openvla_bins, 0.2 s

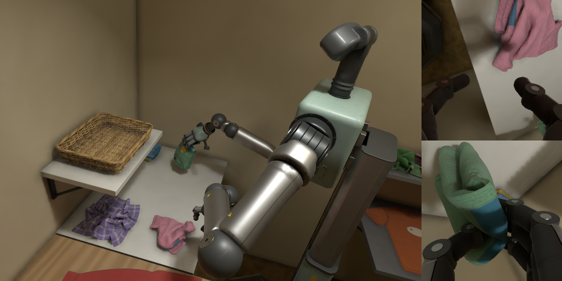R -121 21 1486, -69 49 54, -66 -10 -75, 4, tips 0 -9 144, 23 6 146, 0 12 148, -23 7 146. L -29 330 1125, -36 60 71, -78 -61 12, 51, tips 0 35 145, 23 -102 129, 0 -33 147, -23 -102 129. Base. Camera 1833, 13 -84 -53

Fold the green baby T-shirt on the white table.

127 124 134 111 142 144 0 128 128 128 128 128 128 128 128 128 128 128 128 128 128 128 128 128 128 103 128 128 128 128 128 128 128 128 128 128 128 128 128 128 128
